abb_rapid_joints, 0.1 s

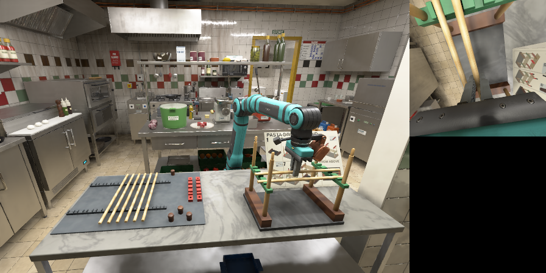R joints 13 7 82 0 91 -84, 707 -150 200, 0 0 -100, -94 33 0, 11. Base. Camera 1146 -753 589, -85 40 -34, 42 91 0
MoveAbsJ [13.1,6.5,81.8,0.0,91.4,-83.8], vmax, fine, tool0;
g_MoveTo 10.8;
Set_base [0.0,0.0,0.0];

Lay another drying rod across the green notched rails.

MoveAbsJ [13.1,6.4,83.5,0.0,89.9,-83.8], vmax, fine, tool0;
g_MoveTo 5.9;
